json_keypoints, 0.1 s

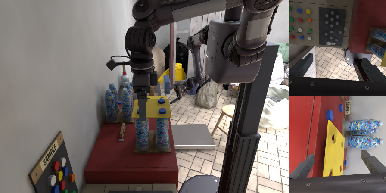R 304 -342 969, 83 47 -30, 26 15 95, 106. L 455 427 1309, 0 0 -100, 0 -100 0, 110. Base. Camera 423 964 1602, 5 -90 -43, -100 -3 -4
{"right": {"points": [204.3, -399.3, 1004.9, 287.1, -351.6, 908.9, 320.1, -333.3, 1028.9]}, "left": {"points": [455.6, 427.0, 1428.9, 455.3, 361.9, 1309.0, 455.3, 491.9, 1308.8]}, "base": [0.0, 0.0, 0.000]}

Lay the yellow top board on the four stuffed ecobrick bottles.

{"right": {"points": [206.6, -398.5, 1005.1, 289.4, -350.7, 909.1, 322.5, -332.5, 1029.1]}, "left": {"points": [455.4, 426.8, 1429.0, 455.2, 361.6, 1309.1, 455.3, 491.6, 1308.9]}, "base": [0.1, -0.2, 0.000]}
